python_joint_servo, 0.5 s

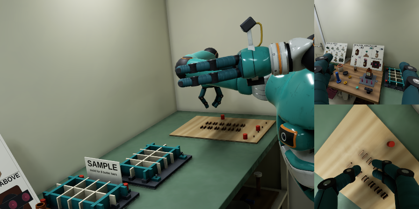R joints 102 76 110 86 88 86 -136, 55 -752 907, 1 -10 -99, -100 5 -2, 21, tips 0 -20 146, 12 18 147, -12 19 146. L joints 73 76 2 133 -118 63 -50, 512 169 1260, 86 -50 -7, -51 -86 -8, 126, tips 0 75 145, 12 -74 147, -12 -74 147. Torso joints 402. Base. Camera 789 851 1394, -27 -93 -25, -94 31 -11
right.servo_j([1.783, 1.326, 1.924, 1.500, 1.540, 1.501, -2.367])
right.gripper.move(0.021)
right.move_thumb(0.000, -0.020, 0.146)
right.move_index(0.012, 0.018, 0.147)
right.move_middle(-0.012, 0.019, 0.146)
left.servo_j([1.278, 1.324, 0.036, 2.328, -2.067, 1.108, -0.881])
left.gripper.move(0.126)
left.move_thumb(0.000, 0.075, 0.145)
left.move_index(0.012, -0.074, 0.147)
left.move_middle(-0.012, -0.074, 0.147)
torso.move(0.402)
base.move(0.000, 0.000, 0.000)

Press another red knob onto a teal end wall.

right.servo_j([1.606, 1.648, 2.288, 1.085, 1.288, 1.411, -2.083])
right.move_middle(-0.012, 0.018, 0.146)
left.servo_j([1.279, 1.324, 0.033, 2.327, -2.069, 1.109, -0.881])
